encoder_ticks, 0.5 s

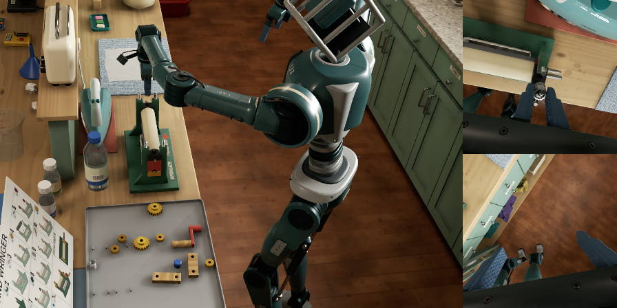R joints 132 75 -106 131 -78 93 -125, 356 -288 1193, 26 1 -96, 0 -100 -1, 110. L joints 94 18 -93 59 -86 90 -99, 591 127 1075, 0 -1 -100, 65 -76 1, 18. Torso joints 487. Base. Camera -415 1521 2286, 33 -68 -65, -86 -50 9
3552,2905,843,3536,1161,3105,625,110,3114,2257,990,2718,1073,3071,921,18,487,0,0,2048

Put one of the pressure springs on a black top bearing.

3552,2905,843,3536,1161,3105,625,110,3074,2258,977,2721,1053,3030,923,10,487,0,0,2048
